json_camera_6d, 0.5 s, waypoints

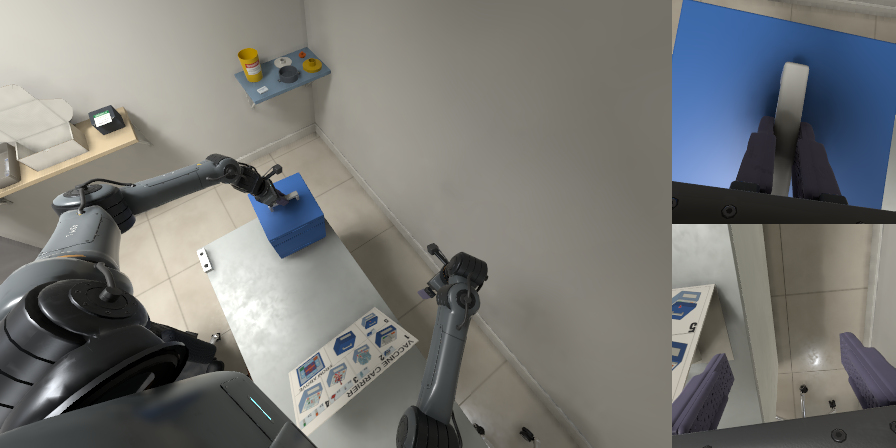R 315 193 773, -2 40 92, 78 -57 26, 94. L -206 -95 930, 37 20 91, 48 79 -37, 20. Base. Camera 1071, 0 -42 -91
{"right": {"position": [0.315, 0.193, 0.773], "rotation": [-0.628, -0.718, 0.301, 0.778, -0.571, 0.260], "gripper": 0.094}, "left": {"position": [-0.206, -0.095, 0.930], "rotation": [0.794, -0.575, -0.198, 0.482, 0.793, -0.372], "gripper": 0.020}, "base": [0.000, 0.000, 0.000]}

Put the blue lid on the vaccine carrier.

{"right": {"position": [0.314, 0.193, 0.773], "rotation": [-0.628, -0.718, 0.300, 0.778, -0.571, 0.260], "gripper": 0.094}, "left": {"position": [-0.206, -0.094, 0.934], "rotation": [0.794, -0.575, -0.198, 0.482, 0.794, -0.372], "gripper": 0.001}, "base": [0.000, 0.000, 0.000]}
